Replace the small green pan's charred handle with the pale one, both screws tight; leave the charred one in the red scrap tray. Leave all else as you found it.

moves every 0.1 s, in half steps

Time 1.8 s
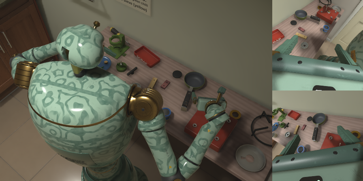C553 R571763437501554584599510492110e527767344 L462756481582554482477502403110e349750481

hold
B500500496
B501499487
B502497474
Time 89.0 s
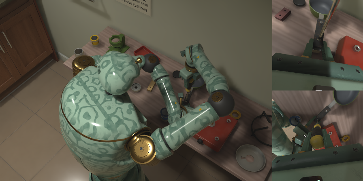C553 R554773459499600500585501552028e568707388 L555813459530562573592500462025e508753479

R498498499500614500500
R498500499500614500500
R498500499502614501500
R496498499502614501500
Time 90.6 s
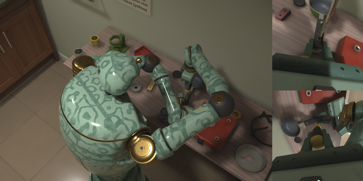C553 R554774460500600500454500411028e569710389 L555813459530562573592500462025e508753479

R499504497500416500500
R499504497498394499500
R499504497498390499500
R499504497498390499500
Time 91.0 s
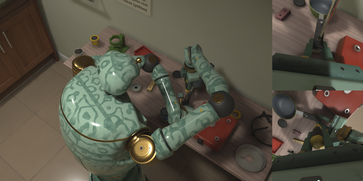C553 R554774459500600500526500403028e569709389 L555813459530561573592500462025e508753479

R501504498498388499500
R501504498498388499500
R501504498498388499500
R501504498498390499500
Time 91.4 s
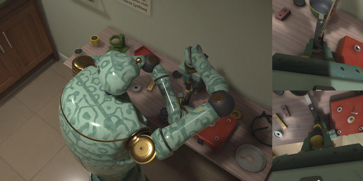C553 R554774459500600500587500451028e568708389 L555813459530562573592500462025e508753479

R501504498498390499500
R501504498498388499500
R501504498498388499500
R501504498498390499500
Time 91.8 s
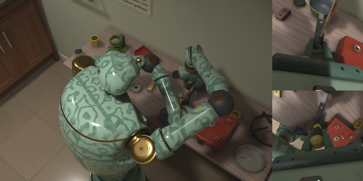C553 R554774459500600500596500527028e568707388 L555813459530561573592500462025e508753479

R500504500498390499500
R500504500498388499500
R500504500498390499500
R500504500498390499500
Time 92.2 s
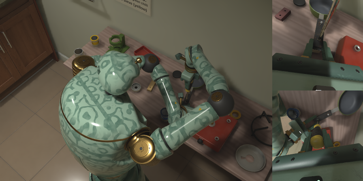C553 R554774459500600500549500587028e568707389 L555813459530561573592500462025e508753479

R500504500498390499500
R500504500498388499500
R500504500498388499500
R500504500498390499500
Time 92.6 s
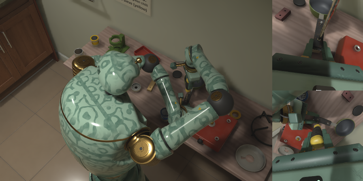C553 R554774460500600500472500596028e568706389 L555813459530561573592500462025e508753479

R500504500498390499500
R498504499498388499500
R498504499499396497500
R498504499498434499500
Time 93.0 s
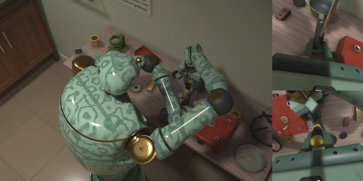C553 R554774460500600500415500553028e567706389 L555813459530562573592500462025e508753479

R500504500500474500500
hold
hold
R500496500
R500490500500506500500
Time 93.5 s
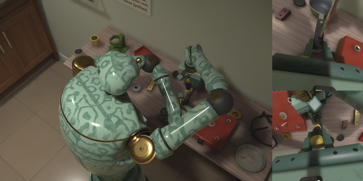C553 R554774460500600500413500548028e567706389 L555813459530561573592500462025e508753479

R501490498500540500500
R501494498500578500500
R501498498500600500500
R498498499502604501500
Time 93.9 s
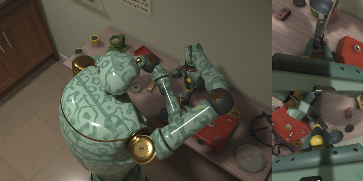C553 R555773459500600500444501583028e567705389 L555813459530562573592500462025e508753479

R498498499502604501500
R499498497502604501500
R499498497499604502500
R499500497499602502500
